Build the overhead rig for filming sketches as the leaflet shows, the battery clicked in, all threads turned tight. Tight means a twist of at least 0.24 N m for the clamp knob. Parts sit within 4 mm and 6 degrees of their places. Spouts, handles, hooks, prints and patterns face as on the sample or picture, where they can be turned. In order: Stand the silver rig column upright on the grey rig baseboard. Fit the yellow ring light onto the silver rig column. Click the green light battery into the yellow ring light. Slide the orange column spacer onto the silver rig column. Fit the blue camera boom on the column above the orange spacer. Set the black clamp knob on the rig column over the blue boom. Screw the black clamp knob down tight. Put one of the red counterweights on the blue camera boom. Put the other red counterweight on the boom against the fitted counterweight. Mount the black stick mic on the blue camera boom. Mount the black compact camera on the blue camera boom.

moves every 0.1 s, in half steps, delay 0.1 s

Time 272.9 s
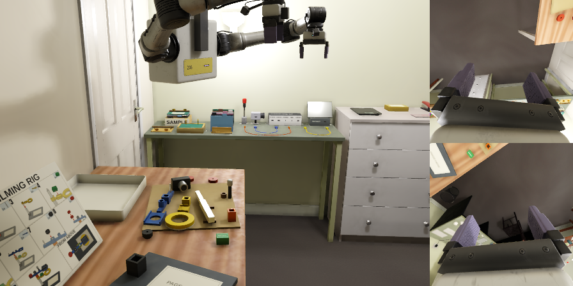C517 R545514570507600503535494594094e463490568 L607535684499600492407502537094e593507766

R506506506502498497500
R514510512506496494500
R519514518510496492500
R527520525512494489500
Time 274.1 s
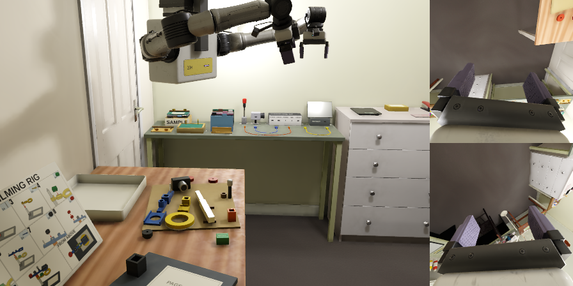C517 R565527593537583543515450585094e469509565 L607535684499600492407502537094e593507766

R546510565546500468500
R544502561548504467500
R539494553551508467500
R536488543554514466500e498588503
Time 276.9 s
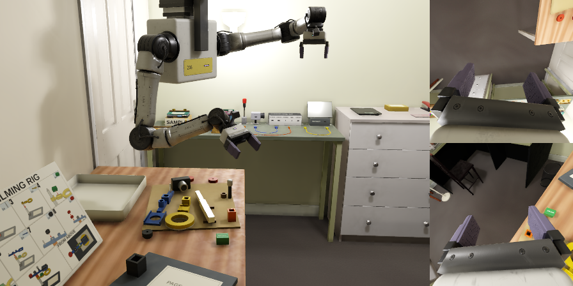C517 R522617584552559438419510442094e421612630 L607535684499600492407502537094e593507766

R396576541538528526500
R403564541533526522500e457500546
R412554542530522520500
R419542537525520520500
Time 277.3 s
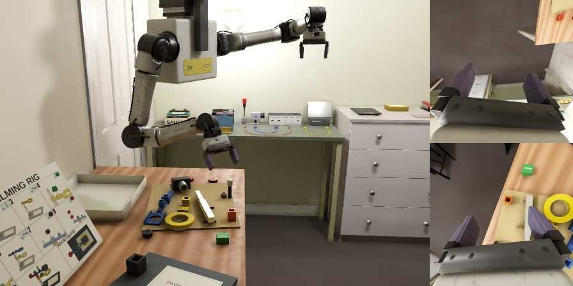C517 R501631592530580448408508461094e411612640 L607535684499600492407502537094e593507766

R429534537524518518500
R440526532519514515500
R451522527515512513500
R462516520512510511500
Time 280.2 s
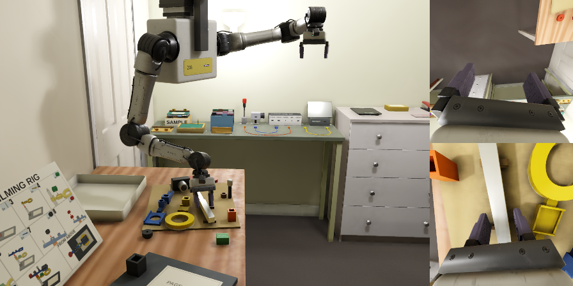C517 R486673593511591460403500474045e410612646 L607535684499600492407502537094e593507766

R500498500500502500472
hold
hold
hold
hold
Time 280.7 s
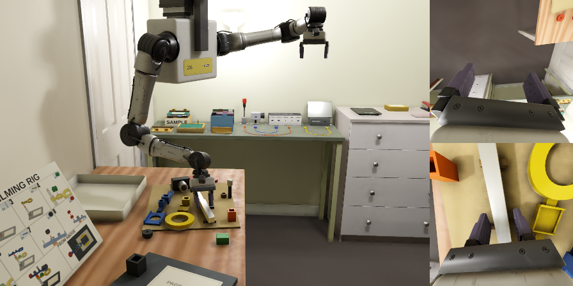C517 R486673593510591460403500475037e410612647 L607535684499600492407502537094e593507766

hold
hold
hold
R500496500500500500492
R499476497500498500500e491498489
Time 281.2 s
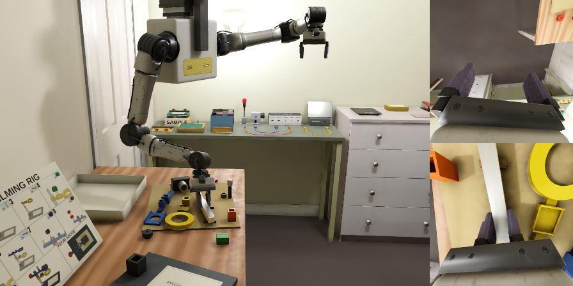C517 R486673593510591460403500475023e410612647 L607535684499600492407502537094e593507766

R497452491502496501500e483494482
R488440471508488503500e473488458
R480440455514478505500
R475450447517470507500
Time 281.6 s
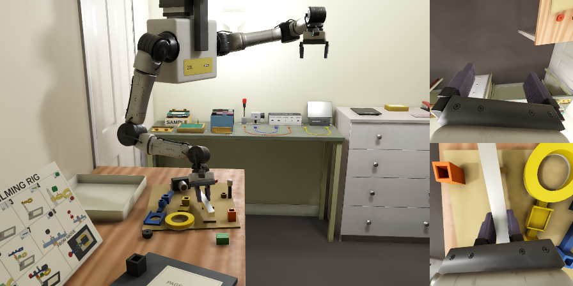C517 R484664589511593464405500470023e405610639 L607535684499600492407502537094e593507766

R478464454519468508500
R481476461519468508500
R480478462518466510500
R480478462518466512500
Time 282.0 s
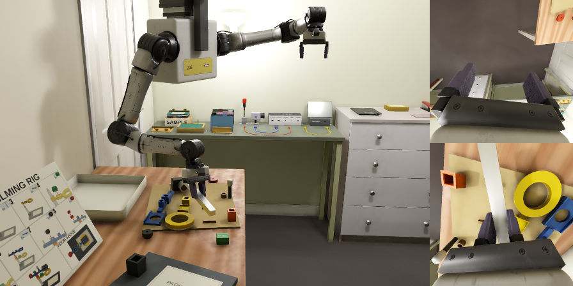C517 R480657580512597480414500449023e401605623 L607535684499600492407502537094e593507766

R480478462517468514500
R482480462517468514500
R478482461516466516500
R478480461514466514500
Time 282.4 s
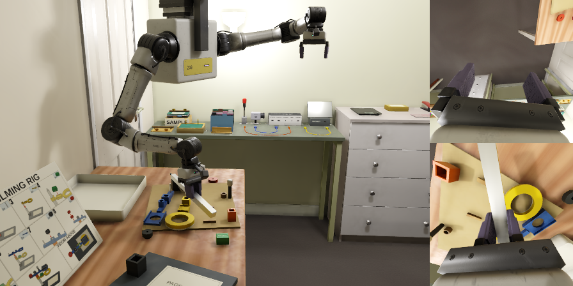C517 R476653572505600494429500429023e401599609 L607535684499600492407502537094e593507766

R478480461513468516500
R478482461512468518500
R477482458511468519500
R476482457511466519500
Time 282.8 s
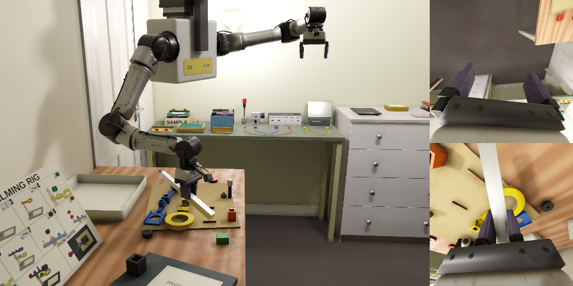C517 R471649564493600504448500415023e403593598 L607535684499600492407502537094e593507766

R476482457509466518500
R477482458508468520500
R477482458505468521500
R477482456505468521500
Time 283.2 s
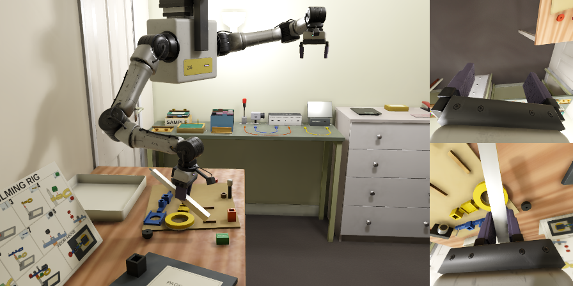C517 R466646555478597507470500405023e406587590 L607535684499600492407502537094e593507766

R474484456504466522500
R477484456503466521500
R477484456500468522500
R476482453500468522500
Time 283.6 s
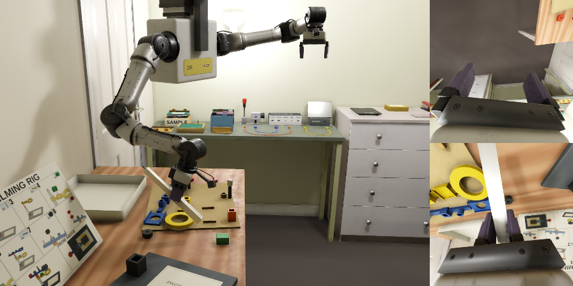C517 R462642546462593502494500400023e410582584 L607535684499600492407502537094e593507766

R476484453500466522500
R477484451497466522500
R478484454495468521500
R478484454495468521500
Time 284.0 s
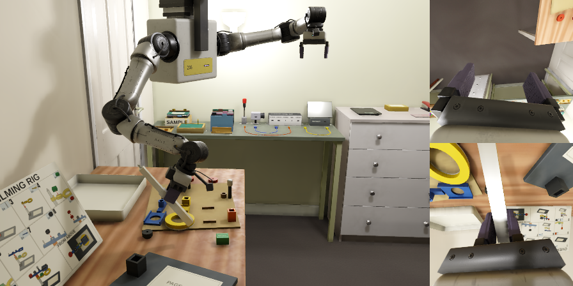C517 R457639536449585491518500402023e412577579 L607535684499600492407502537094e593507766

R477484451495466521500
R479486452494466520500
R480486451491466520500
R480486451489468519500
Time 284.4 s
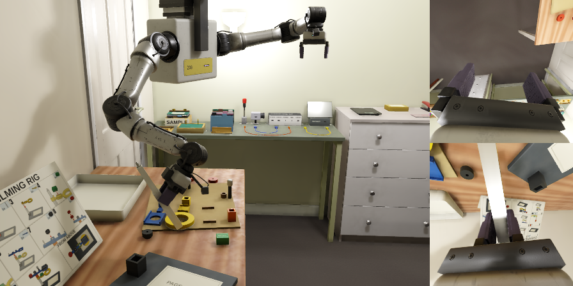C517 R452636526441576474541500409023e412574576 L607535684499600492407502537094e593507766

R480486451488468518500
R480484451488466518500
R480486451486466517500
R482488452486466517500
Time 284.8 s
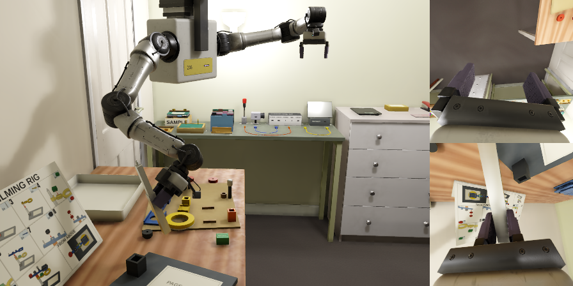C517 R448634516440565454561500421023e411570574 L607535684499600492407502537094e593507766

R480488451484468516500
R483488450486466514500
R481488449484466513500
R478490444482468512500
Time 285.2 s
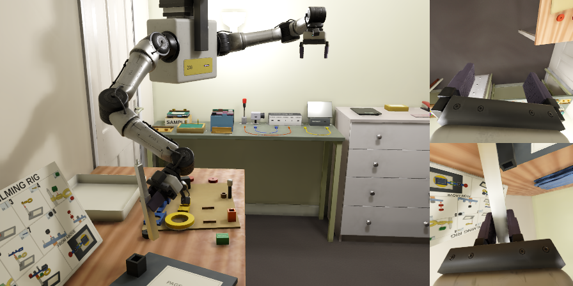C517 R445631505447553433578500438023e408567573 L607535684499600492407502537094e593507766

R476492438483470510500
R477494441487478508500
R480498451492486504500
R486502464494492501500
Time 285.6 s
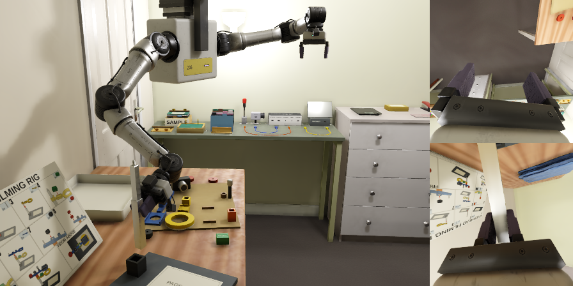C517 R440630493458542420589500453023e406566573 L607535684499600492407502537094e593507766

R490504476
R496504488
hold
hold
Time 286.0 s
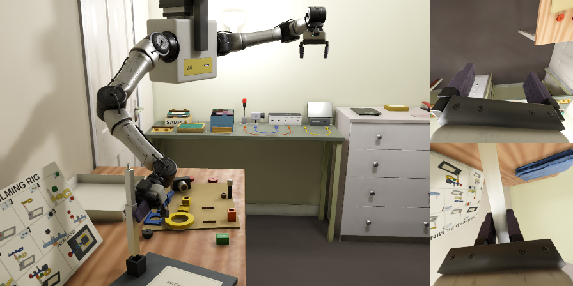C517 R438631489460540418590500456023e408566573 L607535684499600492407502537094e593507766

hold
R502506501
R504514501502500501500
R504520501
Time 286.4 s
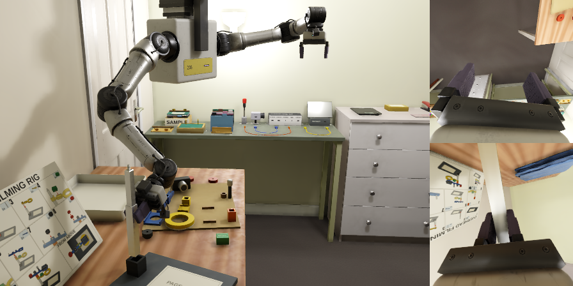C517 R439633489460541418590500456023e409567573 L607535684499600492407502537094e593507766

R503518499
R500520500
R500524500
R500530500
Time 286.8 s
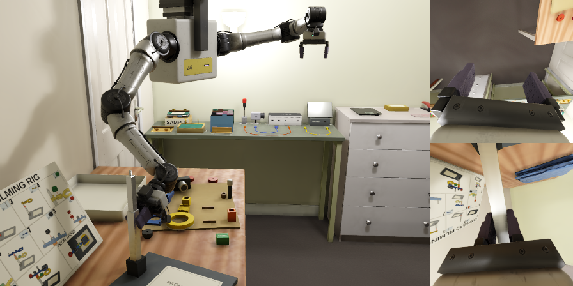C517 R439637489459541418590501456023e411570574 L607535684499600492407502537094e593507766

R500534500
R500532500
R500532500
R500526500
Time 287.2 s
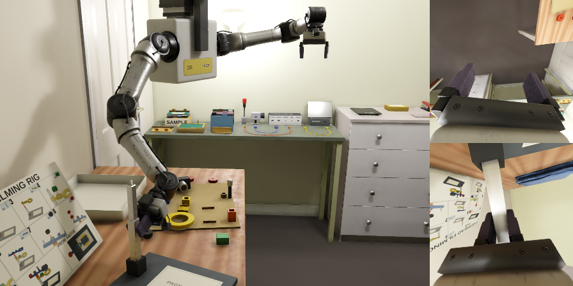C517 R439644489459541418590500456023e416575576 L607535684499600492407502537094e593507766

R500518500
R498510499
hold
R500502500
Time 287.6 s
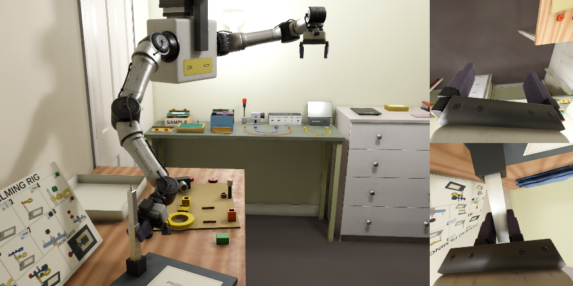C517 R439646489459541418590501456023e418576577 L607535684499600492407502537094e593507766

hold
R500502500501498498540
hold
hold
hold
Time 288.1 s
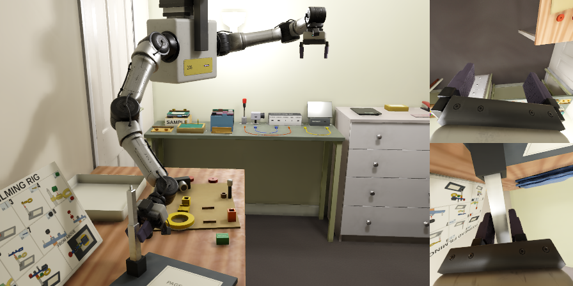C517 R439647489460541418590500457038e418576577 L607535684499600492407502537094e593507766

hold
hold
hold
hold
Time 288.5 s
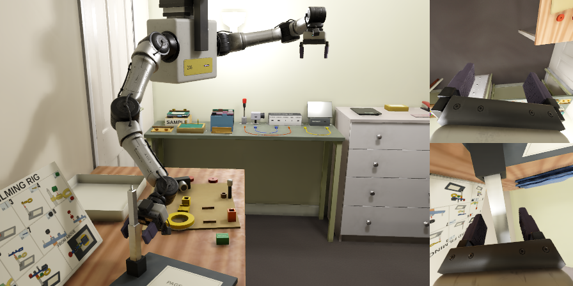C517 R439647489460542418590500457063e418576577 L607535684499600492407502537094e593507766

hold
hold
hold
hold
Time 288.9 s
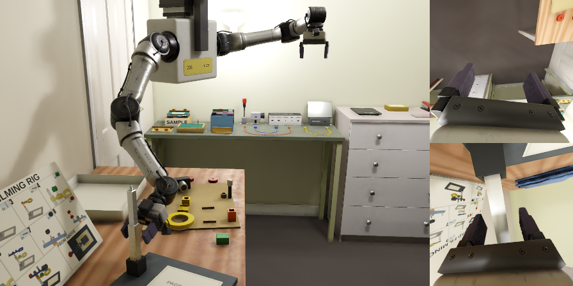C517 R439647489460542418590500457063e417576577 L607535684499600492407502537094e593507766

R501500503
R508492517
R515484534
R521478551
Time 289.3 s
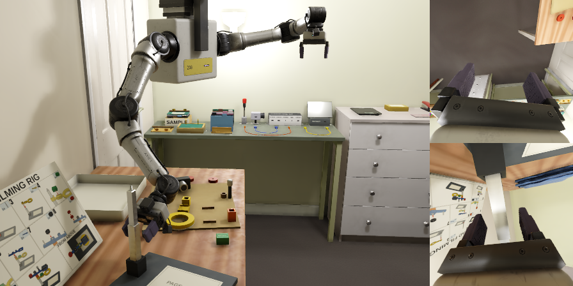C517 R441645493460542418590500457063e414575577 L607535684499600492407502537094e593507766

R524476564506500499500
R526484583517498497500
R527496593528496495500
R525504596535494495500
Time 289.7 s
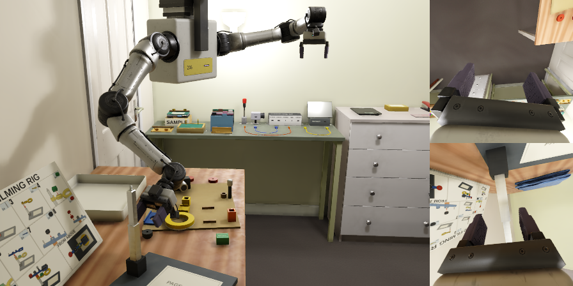C517 R446642509463551422591503458063e405570576 L607535684499600492407502537094e593507766

R526508594538494494500
R524510593537494491500
R524514593538492490500
R521514594538492490500
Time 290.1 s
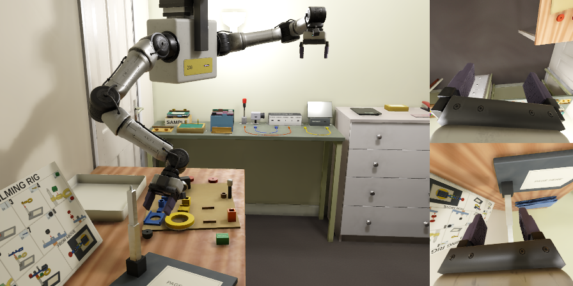C517 R451644528470571437593508464063e399566576 L607535684499600492407502537094e593507766

R524514593537492491500
R526516594538490490500
R525518596538490490500
R523518595537490489500
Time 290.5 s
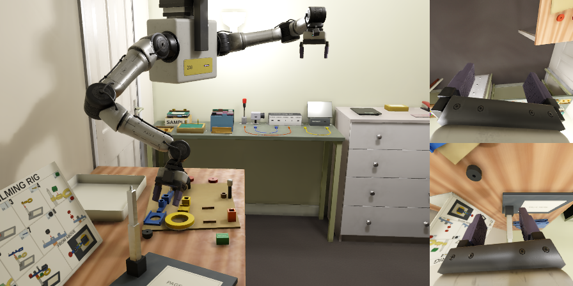C517 R455647548479587456596510473063e396564577 L607535684499600492407502537094e593507766

R526518594535490487500
R526518594536490486500
R523518595536488486500
R523520595536488486500
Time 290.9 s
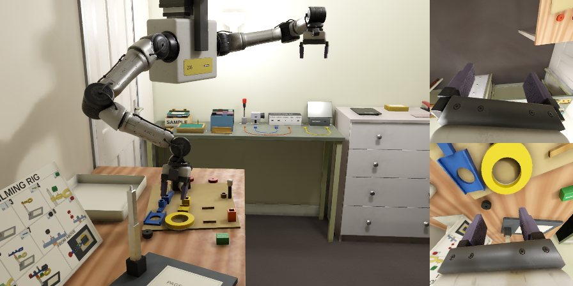C517 R460650567490597478598507483063e394565578 L607535684499600492407502537094e593507766

R524522593533488486500
R525524589528492487500
R520526581521494490500
R513526559513496495500
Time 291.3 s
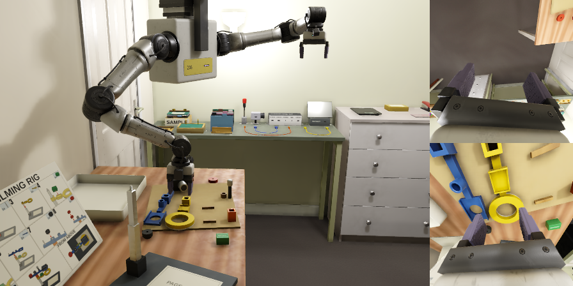C517 R464655586499600497600501490063e394569580 L607535684499600492407502537094e593507766

R508522534
R504512512
R501504506
R500500500
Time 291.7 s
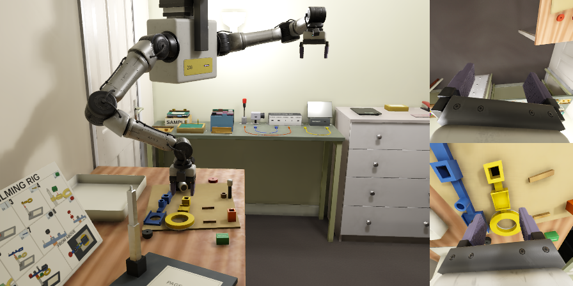C517 R465658591499600500600501491063e395572582 L607535684499600492407502537094e593507766

hold
R501504498
R501522498501500498500
R500542500
R498554499
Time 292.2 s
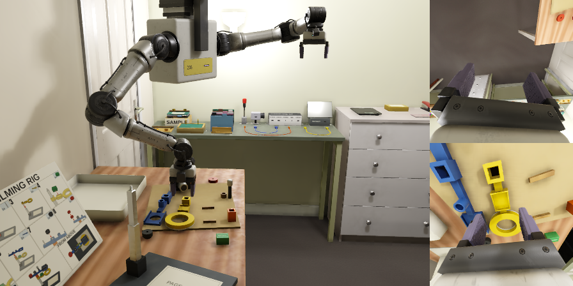C517 R466660590500600500600500491063e395573582 L607535684499600492407502537094e593507766

R500556500
R500554500
R500550500
R500540500498498499500
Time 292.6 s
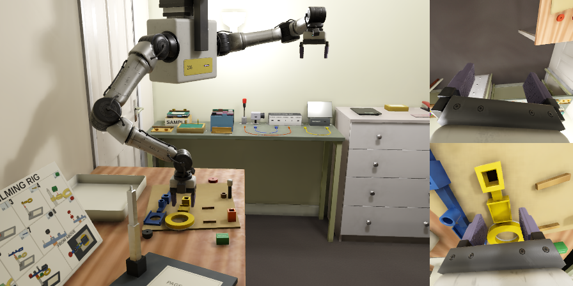C517 R466672590500600501600500491063e399580587 L607535684499600492407502537094e593507766

R500528500
R500514500
hold
hold
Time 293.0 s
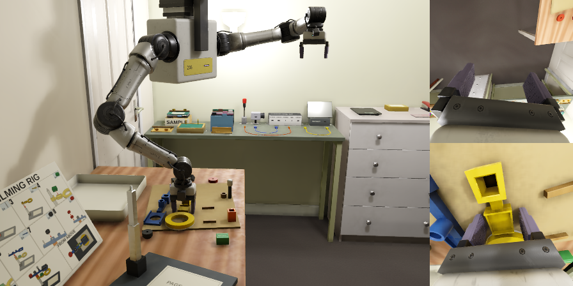C517 R466677590501600500600499492063e400582588 L607535684499600492407502537094e593507766

hold
R500500500500500500472
hold
hold
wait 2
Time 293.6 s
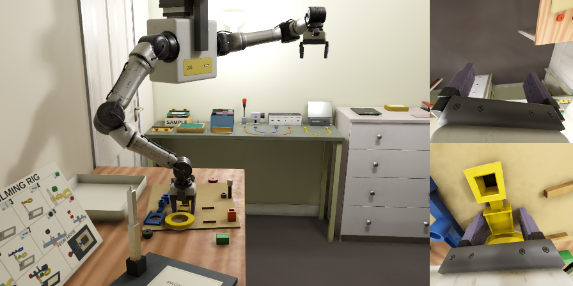C517 R466677590501600500600499492056e400582588 L607535684499600492407502537094e593507766

hold
hold
hold
R500496500
R500474500500502500500
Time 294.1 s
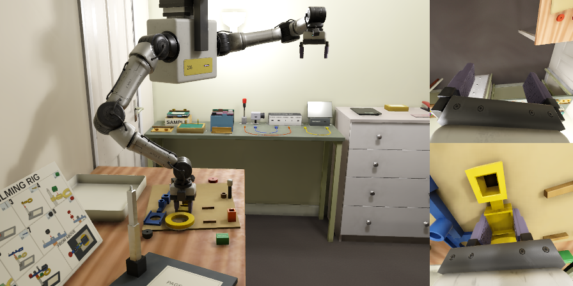C517 R466677590500600500600500492041e400582588 L607535684499600492407502537094e593507766

R499450497500506500490
R498438492500518500500
R498440489500530500500
R499450490500538500500
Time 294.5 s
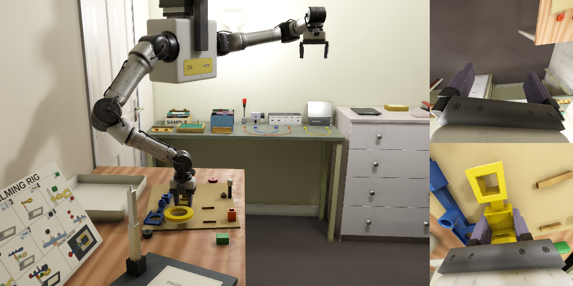C517 R466668589501600500599499484041e396576585 L607535684499600492407502537094e593507766

R499460490500540500500
R499470490500540500500
R498474489500540500500
R498476489500540500500
